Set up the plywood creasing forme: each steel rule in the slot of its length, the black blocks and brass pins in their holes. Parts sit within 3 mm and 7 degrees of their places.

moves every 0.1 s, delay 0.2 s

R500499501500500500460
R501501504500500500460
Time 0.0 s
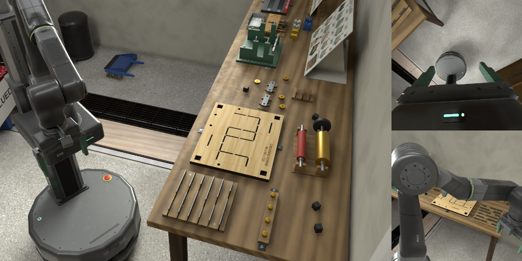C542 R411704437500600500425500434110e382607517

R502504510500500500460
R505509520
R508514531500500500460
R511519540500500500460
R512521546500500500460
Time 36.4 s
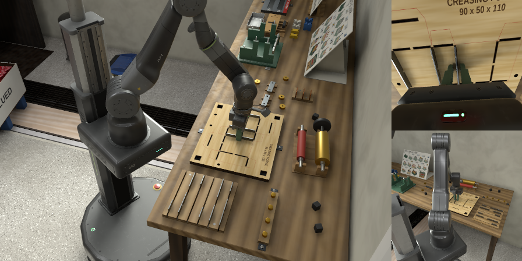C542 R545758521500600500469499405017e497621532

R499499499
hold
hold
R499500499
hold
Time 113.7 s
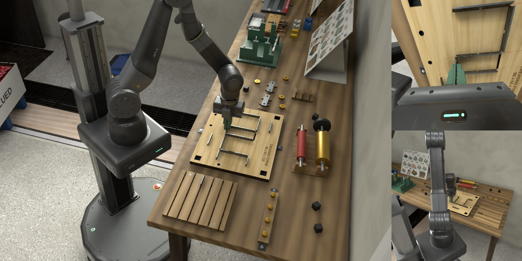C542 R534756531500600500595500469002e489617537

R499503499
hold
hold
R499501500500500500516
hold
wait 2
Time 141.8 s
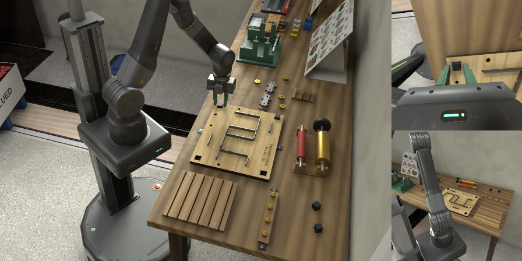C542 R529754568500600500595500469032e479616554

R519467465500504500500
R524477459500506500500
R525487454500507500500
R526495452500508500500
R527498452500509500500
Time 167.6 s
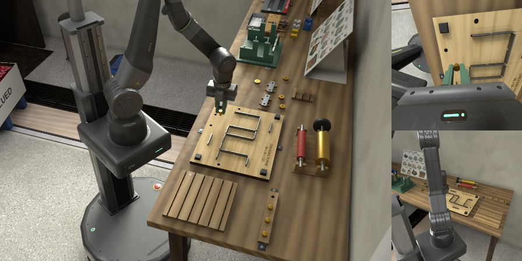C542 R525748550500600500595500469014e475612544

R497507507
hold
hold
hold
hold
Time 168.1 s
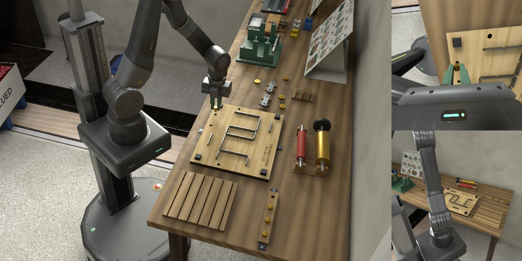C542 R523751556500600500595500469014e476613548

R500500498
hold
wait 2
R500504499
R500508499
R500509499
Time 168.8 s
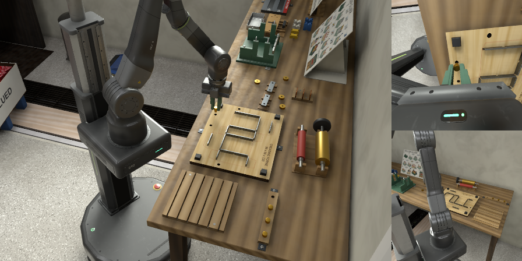C542 R523751556500600500595500469014e477613548

R499508499
R499507499
R499507500
R500508500
R500506499
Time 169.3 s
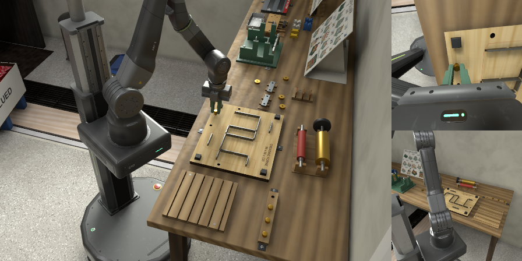C542 R523756556500600500595500469014e481616550

hold
R499501499
hold
hold
R499501499500500500514
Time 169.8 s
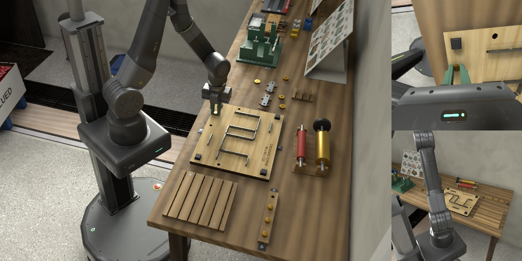C542 R523758556500600500595500469014e482616551

hold
hold
hold
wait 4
R500494499
R500487497500500500504
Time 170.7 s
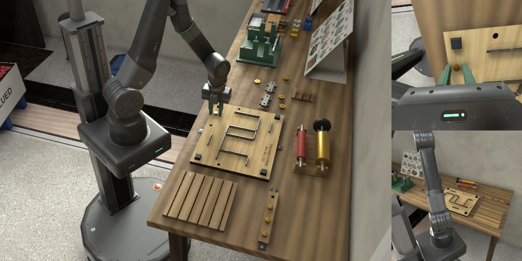C542 R523758556500600500595500469028e482617551

R502481491
R504478482
R508485469
R511494458
R513498452
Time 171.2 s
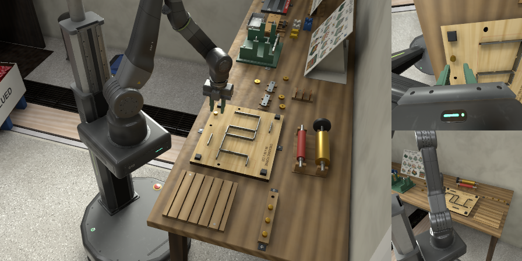C542 R525750548500600500595500469032e477612543

R513499449
R513500448
R513500447
R514500447
R513500447
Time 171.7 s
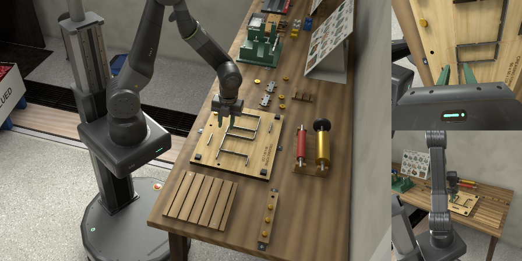C542 R533749520500600501595501469032e483613530

R513500448
R514500448
R514500447
R513499447
R513499448
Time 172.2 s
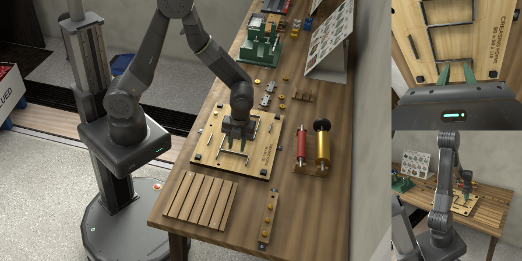C542 R541749491500600501595500469032e490617516

R513500449
R513500449
R513499448
R513499448
R513500449
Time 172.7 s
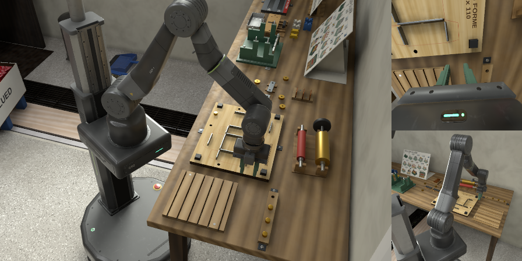C542 R549749462500600501595501469032e497624501

R513500449
R513499450
R511499454
R510500461
R507503472
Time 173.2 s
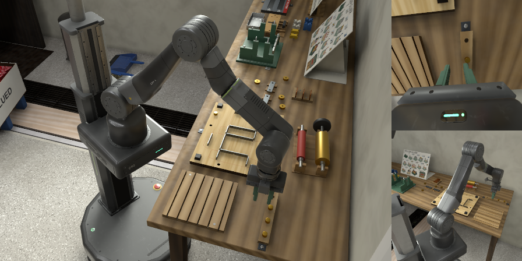C542 R556749435500600501595501469032e503635486

R504506483
R501504493
hold
hold
hold
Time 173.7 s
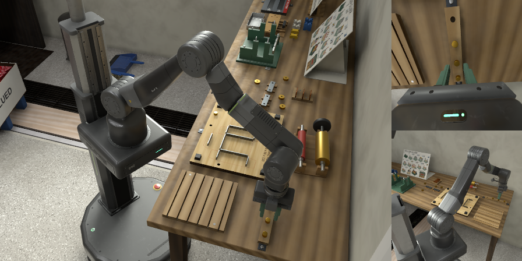C542 R559751426500600500595500469032e505640481

hold
R499500501
R499499502
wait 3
R499504500
R499509500
R499511500
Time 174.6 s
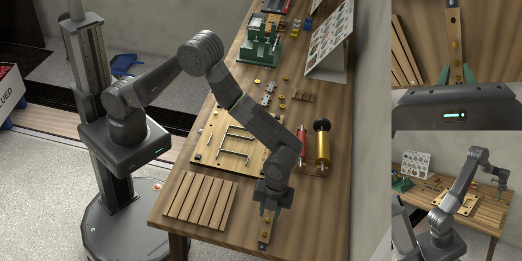C542 R559751426500600500595500469032e506640481

R499511500
R499509500
R499506500
hold
R499500500
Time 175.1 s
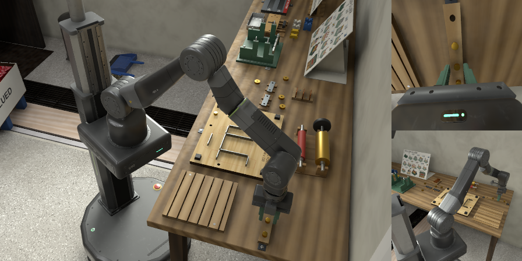C542 R559757426500600500595500469032e507643479

R499499500500500499468
hold
hold
hold
hold
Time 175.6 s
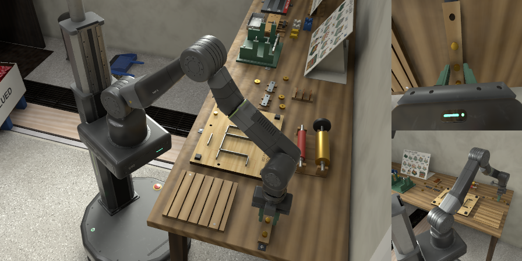C542 R559758426501600500595500469024e507643479

hold
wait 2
R499493501
R499486501
R498478503
R495475507
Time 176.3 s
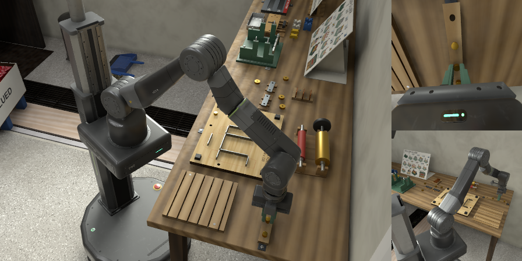C542 R559755426501600500595500469014e506641480

R489480516
R483489527
R478496537
R474499544
R472499547
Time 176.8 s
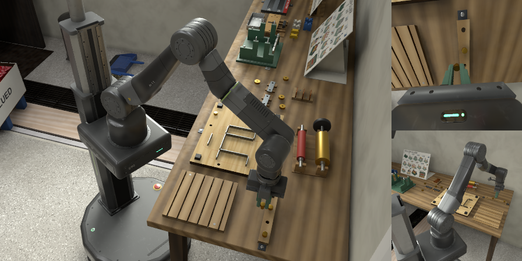C542 R552747438501600500595499469014e499631488

R472499547
R471499547
R471499547
R471499547
R472500547
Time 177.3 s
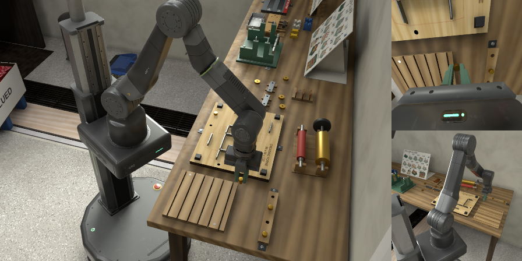C542 R537747464501600500595499469014e489619503

R474502543
R477504537
R484508526
R490510516
R495507507
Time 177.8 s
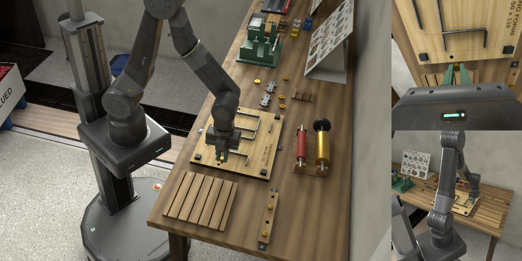C542 R524749485501600500595499469014e481613513

hold
hold
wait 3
R500500500
hold
hold
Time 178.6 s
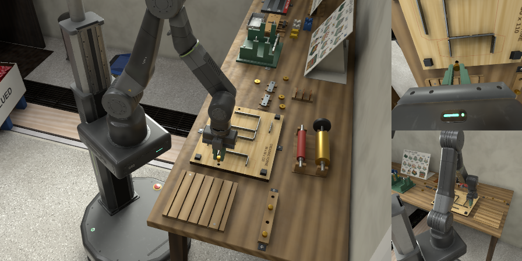C542 R523751487501600500595500469014e482614514

hold
R499503500
R499507500
R499509500
R499508500
R499508500
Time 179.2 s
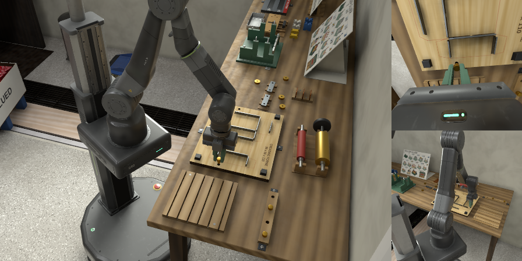C542 R523754487501600500595500469014e485615513

R499507500
R499507500
R499506500
hold
hold
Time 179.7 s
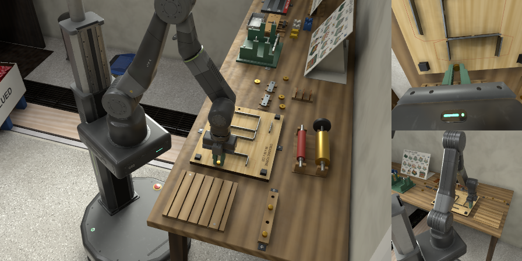C542 R523758487500600500595500469014e489617512

R499501500500500500514
hold
hold
hold
hold
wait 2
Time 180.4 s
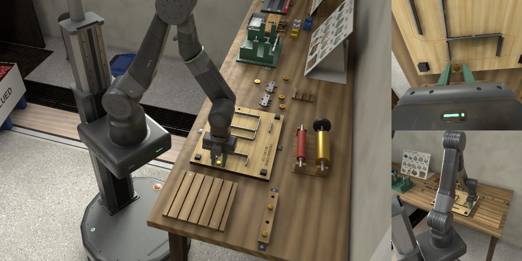C542 R523758487500600500595500469028e489617512

hold
R500493499
R500486498500500500504
R503480491
R507479481
R513486468
R517494458
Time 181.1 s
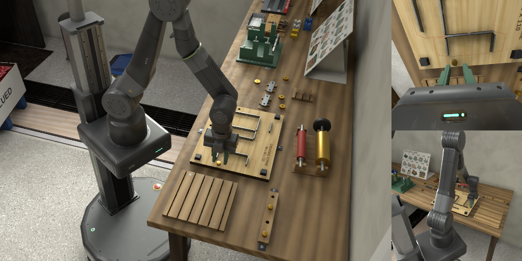C542 R525751482500600500595500469032e483615511

R520499452
R521500449
R521500449
R521499449
R521499449
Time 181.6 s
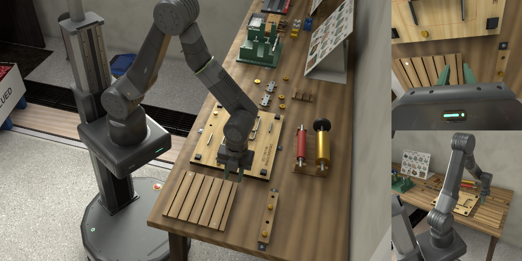C542 R536749456500600501595500469032e491622498

R521499449
R521499450
R521499451
R519500454
R517501460
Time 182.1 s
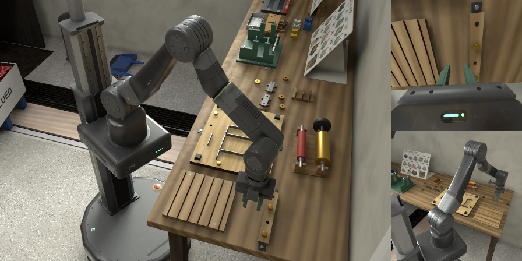C542 R549749428500600501595500469032e499634482

R512503471
R507506483
R503504493
hold
hold
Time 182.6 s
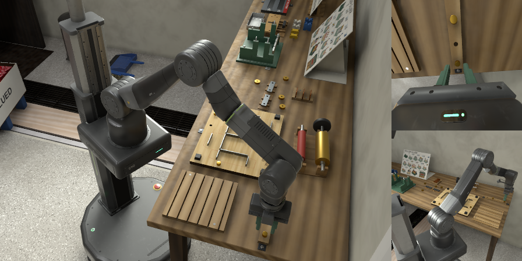C542 R555752414500600501595500469032e504643474

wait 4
R499499501
hold
hold
R499504501
R499508500
R499511500
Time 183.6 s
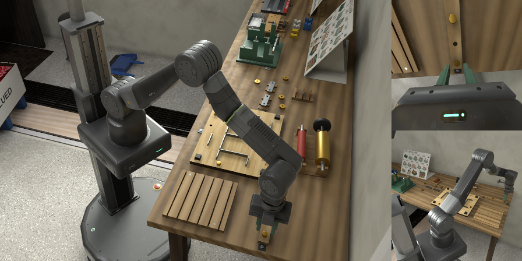C542 R555751414500600500595500469032e504643474

R499511501
R499509501
R500506500
R499503500
hold
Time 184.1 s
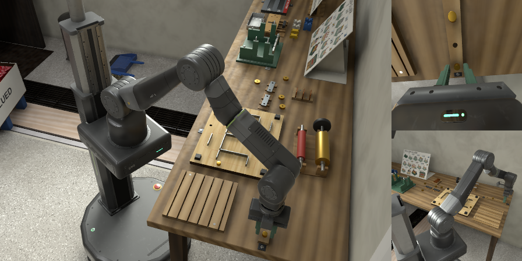C542 R555757414500600500595500469032e506646472

hold
R499499501500500500468
hold
hold
hold
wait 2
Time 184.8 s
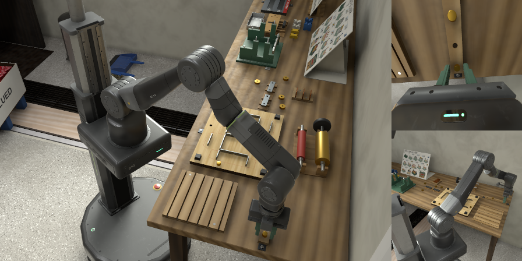C542 R555758414500600500595500469024e506646472

hold
hold
R499493500
R499485501
R499477503
R498475508
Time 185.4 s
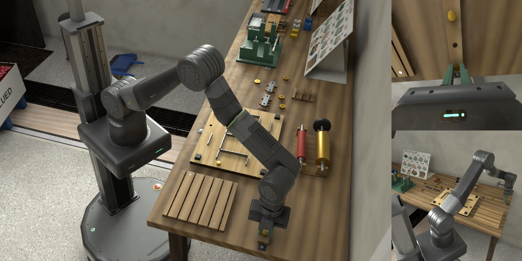C542 R555755414500600500595500469014e505645473

R494481519
R490490530
R487495541
R485498548
R484499552
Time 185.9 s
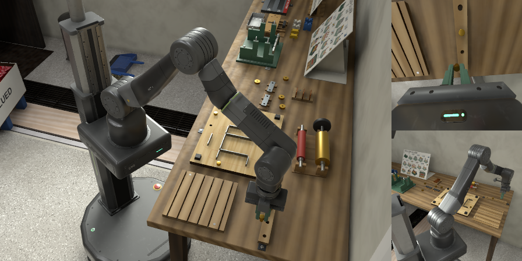C542 R551747427500600500595500469014e499634482

R484500553
R484499553
R484499553
R484499553
R484499552
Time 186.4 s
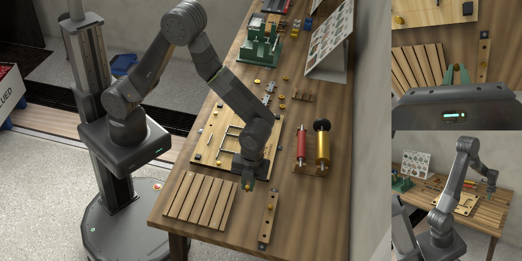C542 R542747456500600500595500469014e493622498

R484499552
R484500553
R483500553
R483499552
R484499552
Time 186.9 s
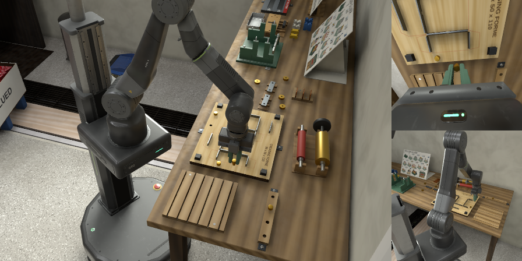C542 R534747485500600500595500469014e485615514

R484499552
R484499552
R484499553
R485500553
R485500551
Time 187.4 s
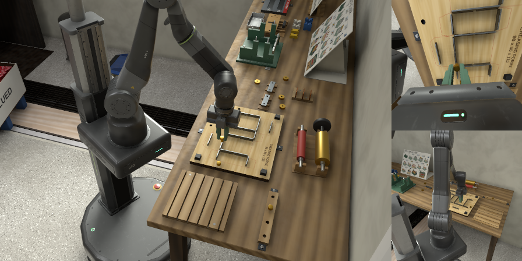C542 R525747514500600500595500469014e476611528

R486501547
R487504541
R491509530
R495511518
R498507507
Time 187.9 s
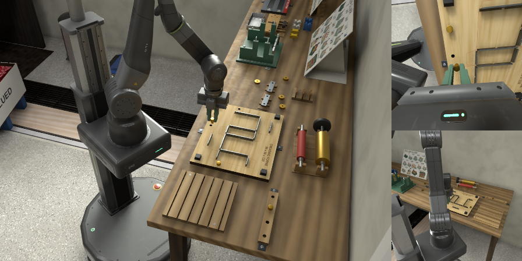C542 R518749538500600500595499469014e472610538

hold
hold
hold
R500500500
hold
R500501499
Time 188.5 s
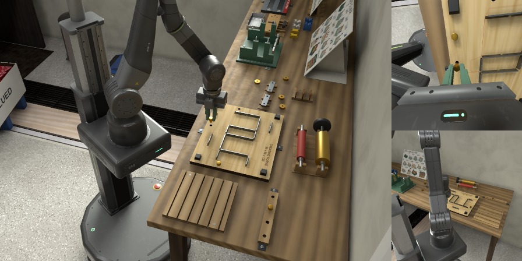C542 R518751540500600500595500469014e474611540

hold
hold
hold
R499503499
R499507499
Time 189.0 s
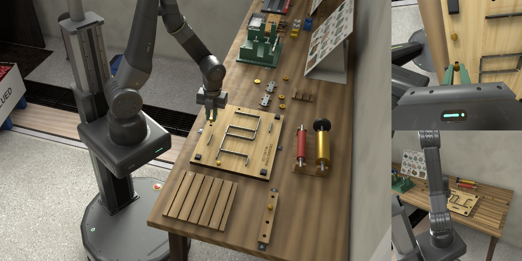C542 R518751540500600500595500469014e474611540

R500509499
R500508500
R499507500
R499507499
R499507499
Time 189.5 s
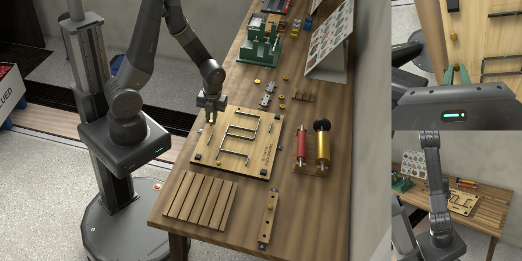C542 R518756540500600500595500469014e479613542

R499506499
hold
hold
R499501500500500500514
hold
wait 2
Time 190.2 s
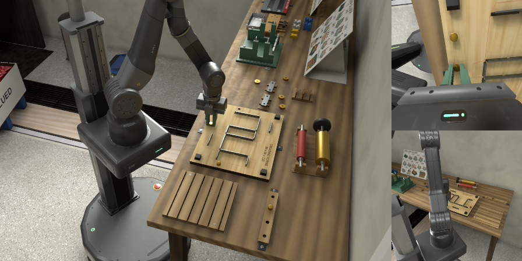C542 R518758540500600500595500469014e481614543

hold
R499500499
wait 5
R499499499
hold
hold
R499494499
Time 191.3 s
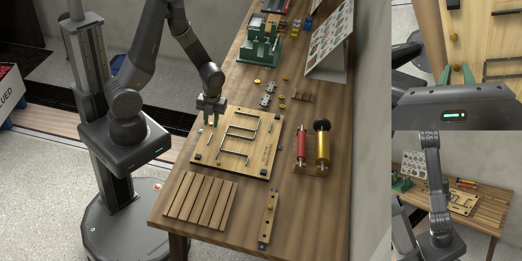C542 R518758540500600500595500469028e482614543

R500487497500500500504
R503481491
R507479483
R512485471
R516493461
R520498454
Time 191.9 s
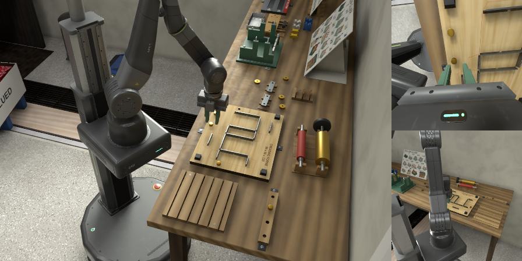C542 R520750534500600501595500469028e475611536

R521500451
R521500450
R521500450
R521500451
R521500451
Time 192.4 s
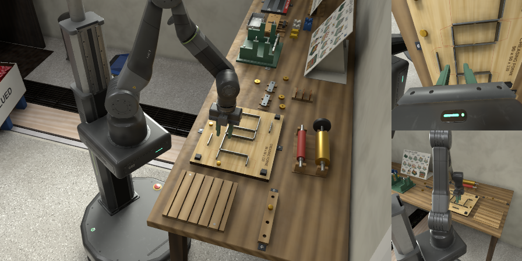C542 R531749508500600501595500469032e484614523

R521500450
R521500450
R521500451
R520499452
R520499452
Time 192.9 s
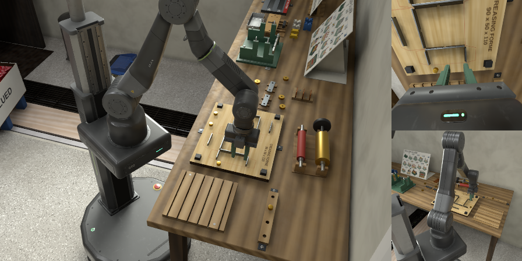C542 R544749481500600501595500469032e493620509

R521499451
R521500451
R520500452
R518499457
R515500463
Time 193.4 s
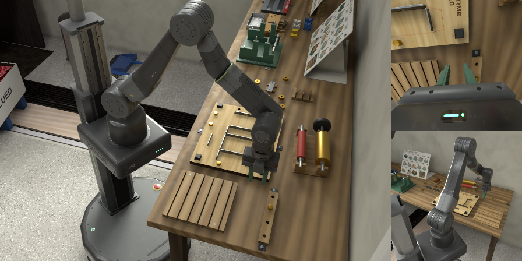C542 R556749454500600501595500469032e502630495

R511503474
R506506484
R502504493
hold
hold
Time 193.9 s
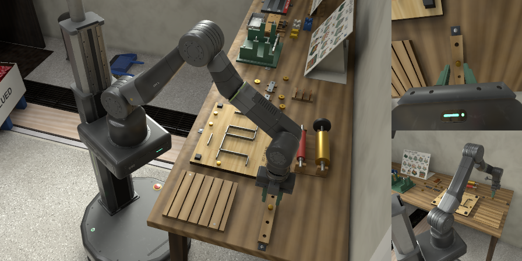C542 R562751438500600501595500469032e506637487

hold
hold
R499499501
R499499502
hold
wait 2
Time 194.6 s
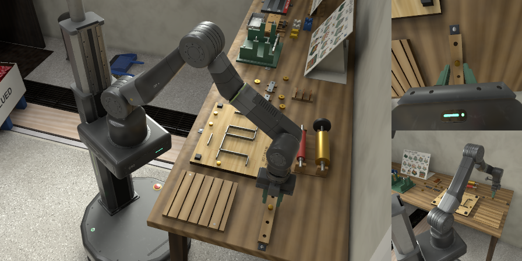C542 R562751439500600500595500469032e506637488

R499504500
R500509499
R500511499
R499511500
R499509500
R499506500
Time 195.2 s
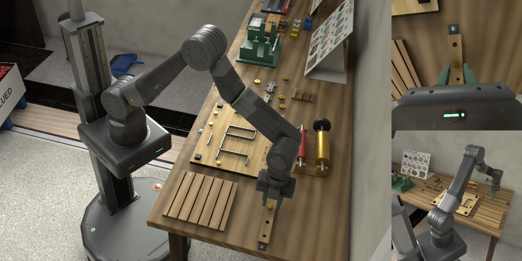C542 R563756438500600500595500469032e508639487

hold
hold
R499499501500500500468
hold
hold
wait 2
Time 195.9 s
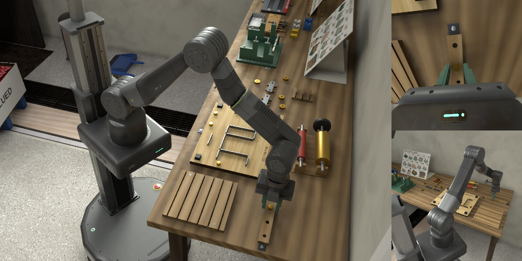C542 R563758439500600500595500469032e509640486

hold
hold
hold
R499493500
R499486500
R498479503
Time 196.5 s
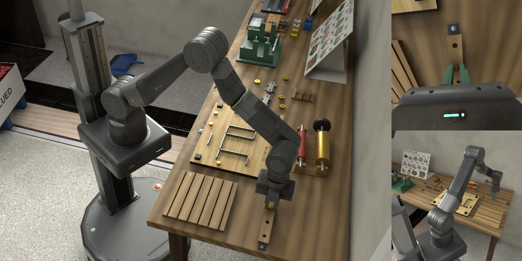C542 R563757438500600500595500469014e509640486

R498475507
R497480517
R496489529
R495495540
R494498549
